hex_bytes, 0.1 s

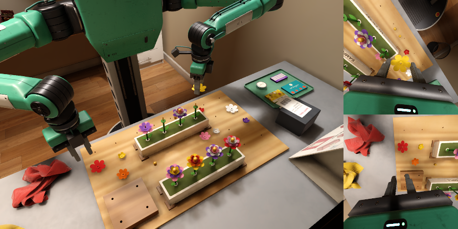R -274 505 369, 0 100 0, 79 0 61, 25. L 83 536 696, 0 100 1, 33 0 94, 56. Base. Camera 709, -3 70 71, 100 5 0

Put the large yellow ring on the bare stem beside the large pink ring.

8027FC801800800800C5787F7217847FB7FF78C833800800800
